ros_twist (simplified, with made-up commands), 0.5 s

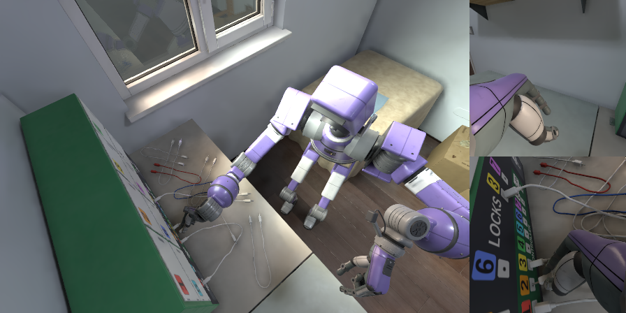R 680 -358 50, 79 -12 -60, -51 -68 -52, 0, tips 7 39 123, 16 57 126, 7 45 63, -10 43 56. L 540 202 302, 43 -44 -79, -85 -50 -19, 13, tips 15 -27 124, 15 -67 125, 6 -44 74, -10 -40 66. Base. Camera 717 36 1006, -40 -37 -84, -59 81 -7

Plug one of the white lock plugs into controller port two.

right_twist: {linear: {x: 0.005, y: 0.001, z: -0.001}, angular: {x: 0.00, y: 0.00, z: 0.00}}
right_gripper: {position: 0.000}
right_thumb: {thumb_x: 0.000, thumb_y: 0.000, thumb_z: 0.000}
right_index: {index_x: 0.000, index_y: 0.000, index_z: 0.000}
right_middle: {middle_x: 0.000, middle_y: 0.000, middle_z: 0.000}
right_ring: {ring_x: 0.000, ring_y: 0.000, ring_z: 0.000}
left_twist: {linear: {x: 0.000, y: 0.000, z: 0.000}, angular: {x: 0.00, y: 0.00, z: 0.00}}
left_gripper: {position: 0.013}
left_thumb: {thumb_x: 0.000, thumb_y: 0.000, thumb_z: 0.000}
left_index: {index_x: 0.000, index_y: 0.000, index_z: 0.000}
left_middle: {middle_x: 0.000, middle_y: 0.000, middle_z: 0.000}
left_ring: {ring_x: 0.000, ring_y: 0.000, ring_z: 0.000}
cmd_vel: {linear: {x: 0.000, y: 0.000}, angular: {z: 0.000}}
